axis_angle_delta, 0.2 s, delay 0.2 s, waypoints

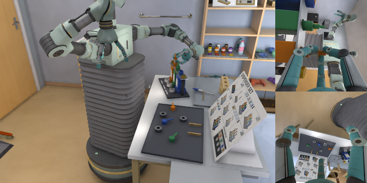R 278 -418 1175, 0 0 -100, 0 100 0, 142, tips 0 -82 147, 71 41 147, -71 41 147. L 407 219 995, -41 -91 -1, 51 -24 82, 17, tips 0 13 146, 15 -8 146, -16 -9 147. Base. Camera 866 -1243 1537, -42 78 -47, 89 46 -2

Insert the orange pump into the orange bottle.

right position: 0.1 0.0 0.0; rotation: -0.91 0.34 0.23 0.1; thumb: 0.0 0.0 0.0
left position: 0.0 0.0 -0.6; rotation: 0.94 -0.32 -0.09 0.2; gripper: 2.2; thumb: 0.0 0.3 0.0; index: 0.3 -0.1 0.0; middle: -0.3 -0.2 0.0
base: 0.0 0.0 0.0
